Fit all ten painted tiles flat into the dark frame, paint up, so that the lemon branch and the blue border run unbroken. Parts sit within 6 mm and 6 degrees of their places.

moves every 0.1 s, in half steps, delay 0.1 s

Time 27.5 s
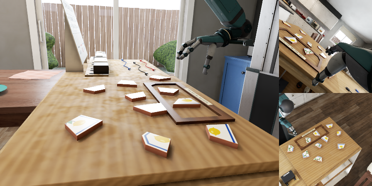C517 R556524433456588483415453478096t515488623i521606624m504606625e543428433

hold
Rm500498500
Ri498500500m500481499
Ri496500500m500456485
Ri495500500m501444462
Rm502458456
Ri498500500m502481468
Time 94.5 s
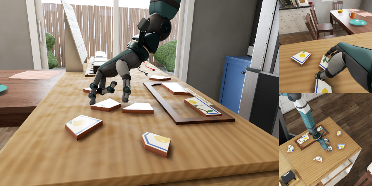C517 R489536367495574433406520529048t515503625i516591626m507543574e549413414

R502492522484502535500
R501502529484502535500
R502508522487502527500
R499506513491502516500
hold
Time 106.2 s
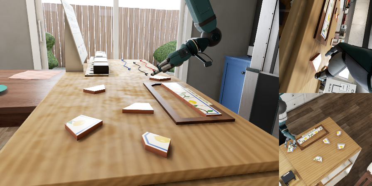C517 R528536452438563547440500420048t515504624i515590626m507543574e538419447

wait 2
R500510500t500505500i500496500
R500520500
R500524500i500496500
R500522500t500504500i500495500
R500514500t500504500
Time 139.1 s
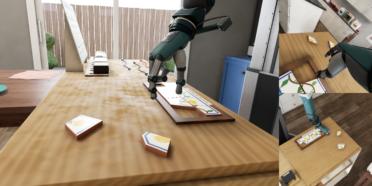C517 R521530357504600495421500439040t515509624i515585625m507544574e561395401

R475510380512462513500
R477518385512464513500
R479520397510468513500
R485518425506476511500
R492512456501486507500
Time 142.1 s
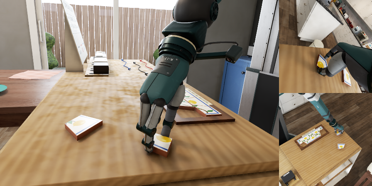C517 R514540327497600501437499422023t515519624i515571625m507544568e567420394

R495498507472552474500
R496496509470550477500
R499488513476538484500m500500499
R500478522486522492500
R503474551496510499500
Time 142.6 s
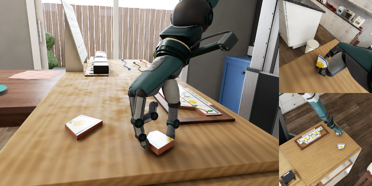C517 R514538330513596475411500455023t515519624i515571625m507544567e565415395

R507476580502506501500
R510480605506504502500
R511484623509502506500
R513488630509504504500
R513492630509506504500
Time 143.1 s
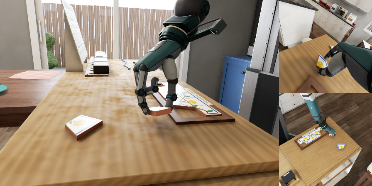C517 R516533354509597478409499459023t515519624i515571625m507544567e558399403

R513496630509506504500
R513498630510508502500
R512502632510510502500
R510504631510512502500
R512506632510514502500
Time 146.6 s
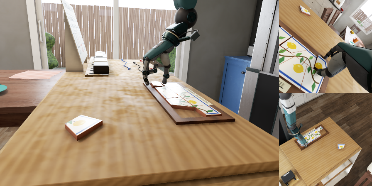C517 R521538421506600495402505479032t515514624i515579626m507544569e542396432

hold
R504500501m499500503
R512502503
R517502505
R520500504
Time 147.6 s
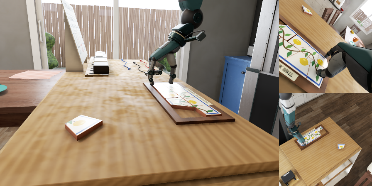C517 R527538422506600494402504479034t515513624i515581626m506544574e542397432

hold
Ri500498499
R498500499t500488500i500512499
R494496498t500487500i500516499
R486490492502496501500i500516500
R475480481506486502500i500504500
R463474464512472507500
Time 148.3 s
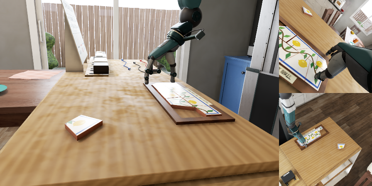C517 R524536420505600497403504475054t515501624i515597625m506544574e543394431

R448472442519458512500i500497500
R438476428523450513500
R433480419526446517500
R432486417527444519500
R430492416527446519500
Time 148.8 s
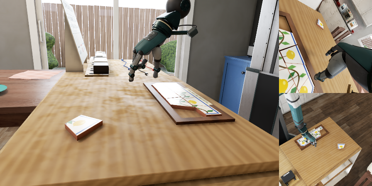C517 R506530402488598517424502435053t515500624i515594625m506544574e547391422

R429496413526448521500
R429498413526448521500
R430504412526450521500
R430508412525452523500
R432510412523454522500
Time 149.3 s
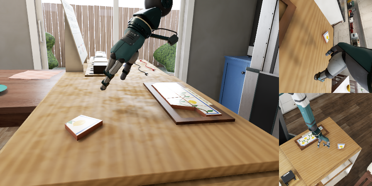C517 R484530377456585527466512407053t515500624i515594625m506544574e550401414

R435514414523456522500
R447514429518464520500
R465510452511476515500
R483506474505486509500
hold
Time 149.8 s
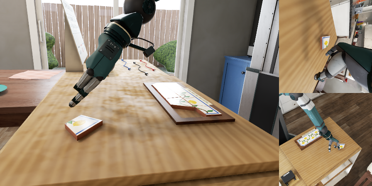C517 R472533364439575525487522403053t515500624i515594625m506544574e552416410

hold
R501500498500500500500
hold
hold
hold
R500508500
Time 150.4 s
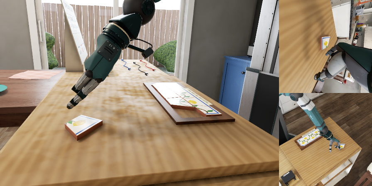C517 R472533363439575525487522403053t515500624i515594625m506544574e552417410

R502518501
R512524498500498500500
R524524494
R543516494500496500500
R559506491500492500500
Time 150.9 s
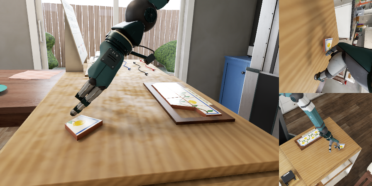C517 R476538363439575524489522403053t515500624i515594625m506544574e553419409

R565500483500490500500
R562500475500490500500
R552498467500490500500i501500501
R544496460500490500500
R530486458497492503500
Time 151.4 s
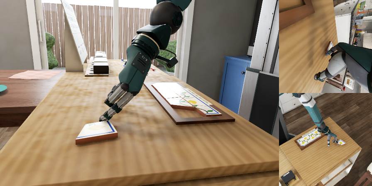C517 R492538356436575518497522402053t515500624i515594625m506544574e558413402

R512478455490494509500
R494486435480494518500
R481500417473494526500
R482508426474496522500
R489510448481496516500
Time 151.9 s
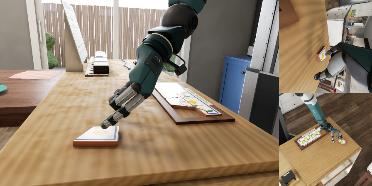C517 R491535339426567504501506400053t515500624i516594626m506544574e562422399

R496504473489498511500
hold
hold
hold
hold
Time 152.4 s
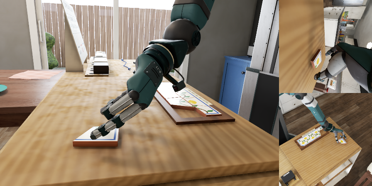C517 R490536334422562499502500400053t515500624i516594626m506544574e563427399

R500500500
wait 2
R501510498500500500500t500506500i500497499
R501522496
R504526495t500506500i500497499
R504522495t500505500i500494500
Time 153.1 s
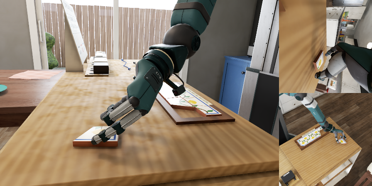C517 R490539333422563498502500400046t515506624i516590625m506544574e564431399

R503514499500500500500t500505500i500493500
Rt500505500i500493500
Rt500504500i499494500
Rt500504500i499494500
Rt500503500
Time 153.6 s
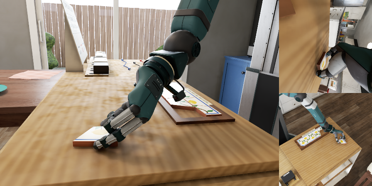C517 R491541333422563498502500400035t515512624i515581625m506544574e565434400

Rt500499500i500500501
Rt500503500i501497500
Rt500504500i501495500m501500497
Rt500505500i500494499
Rt500506500i500494500m500500497
R500500500m500500497
Rm500500497
R500500500501500498500m500500497
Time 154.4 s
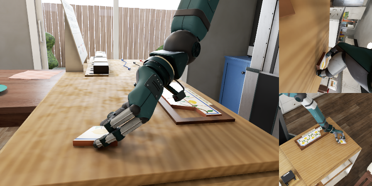C517 R491541333422563498502500400033t515513625i515579626m506544569e565434400

R500498500499504491500
R500496500499510480500
R499496502498520462500
R501494503495532448500
R500494504491542442500
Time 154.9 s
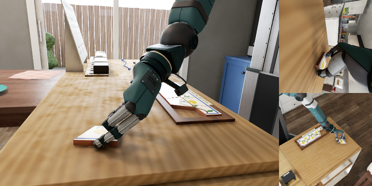C517 R491541333437577505491499400033t514513624i515579626m506544567e564429399

R502494505486550443500
R503496508482554448500t503505500i501494499m500500499
R503498510479558455500
R504498510475560460500
R506500511471560465500
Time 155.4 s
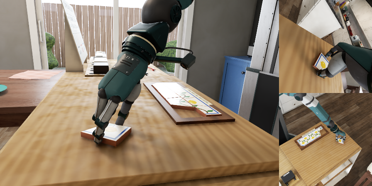C517 R494540336489599508440499420033t515512625i515579625m506544567e561428401

R507500514468562468500
R507500516464562471500
R509502516460560475500
R510502517456558480500
R512504518450556484500
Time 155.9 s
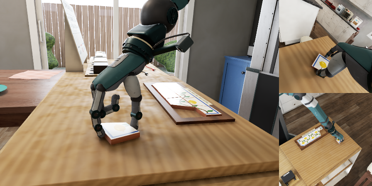C517 R497540338509597477408499460033t516512625i515579625m506544566e559422402

R514506519447552487500
R515502517447544492500
R513498516452534496500
R517484517468520498500
R528474522
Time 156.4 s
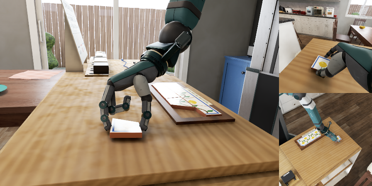C517 R500540341500576435400500500034t516512625i515578625m506544566e558422403

R553468534504496501500
R581470550514488501500
R600478562519484501500
R605492566520484499500
R597506558520484499500
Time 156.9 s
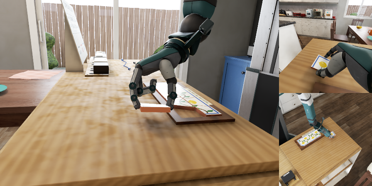C517 R519533354503581441400499494034t516512625i515578625m506544566e559405401

R581516545515484500500
R553518528511490500500
R527514513t499506500i500495500
R509508504
hold
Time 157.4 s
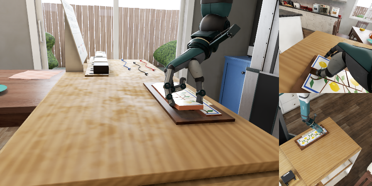C517 R534536364508586449401500485034t516512625i515579625m506544566e560405400

hold
hold
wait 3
R500502500503498499500
R498506499506498496500
R496510499506498496500
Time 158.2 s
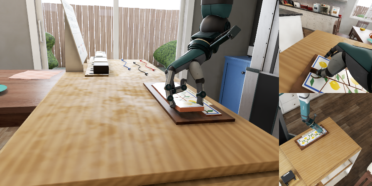C517 R534537364509587451401501484033t515513625i515579626m506544566e560404400

R498508499506498496500
R498504499
hold
hold
hold
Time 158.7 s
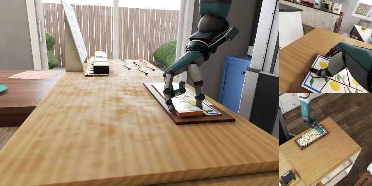C517 R533538363511588454401504484033t515513625i515579626m506544566e560404400

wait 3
Rt500503500i500497500
Rt499500500i500499500
Rt500498500i500502500
Rt500496500i500504500
Rt500493500i500508500m500500502
Rm500500505
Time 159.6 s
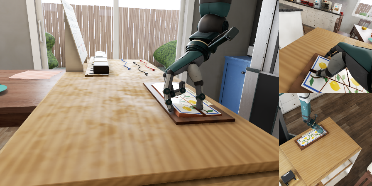C517 R533538363511588454401504484039t515509625i515583626m506544567e560404400

Rt500498500i500504500m500500506
Rm500500505
Rm500500503
Ri500499500
Rm500500501
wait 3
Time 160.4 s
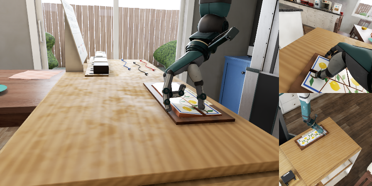C517 R533538363511588454401504484043t515507625i515587626m506543574e560405400

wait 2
R504500501
R511500504
R517500505500498500500
R518500503
R516500502500498500500
R516500502500498500500
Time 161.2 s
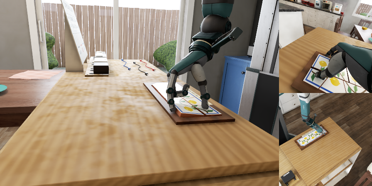C517 R537538364512588454402504482043t515507625i515587626m506543574e561404399

R512500503
hold
hold
hold
R498498499t500488499i501514499
R494494498i501516499
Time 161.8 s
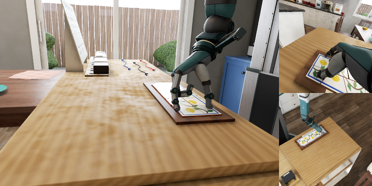C517 R538538365512588454402504482046t515505625i515590626m506543574e561404398

R492484499i501514498
R491470501i500502500
R497454503499498504500t500498500i499497500
R506444507498494510500i499497501
R517438516499484523500
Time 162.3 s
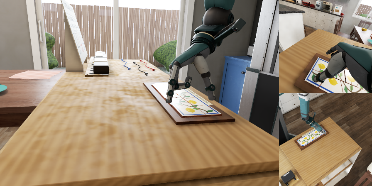C517 R537530365510588454402501481062t515494624i515600625m506543574e561396400

R530436523500476539500
R538436528500472549500
R543436532499472556500
R545436533500472558500
R545436533502476559500
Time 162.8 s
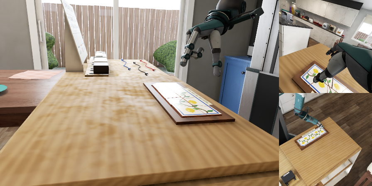C517 R545513373485587454416464460062t515494624i515599626m506543574e563392399

R543440532502480559500
R540448529502482555500
R529464520501488539500
R517478511500494526500
R509490506
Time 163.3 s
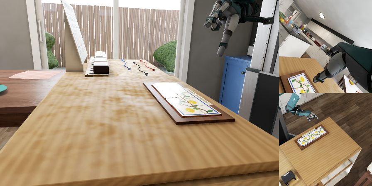C517 R553499380455575451447434447062t515494624i515599626m506543574e564398397

hold
hold
hold
hold
hold
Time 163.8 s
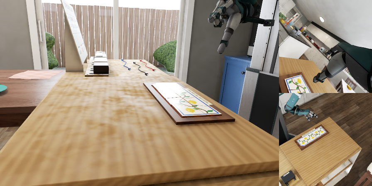C517 R553498380453573451449432447062t515494624i515599626m506543574e564398397

hold
hold
hold
hold
hold
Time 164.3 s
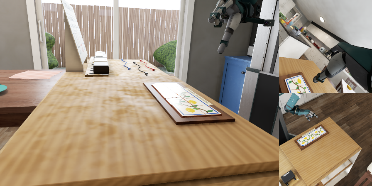C517 R553498380453573451449432447062t515494624i515599626m506543574e564398397

done
